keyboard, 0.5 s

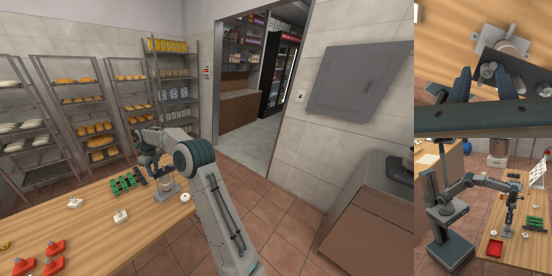R -282 500 563, 0 100 -1, 39 1 92, 33. Base. Camera 696, 0 47 88, 100 0 0

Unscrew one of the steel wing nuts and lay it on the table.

> d1 w4 x33 B 0 0 -0.1
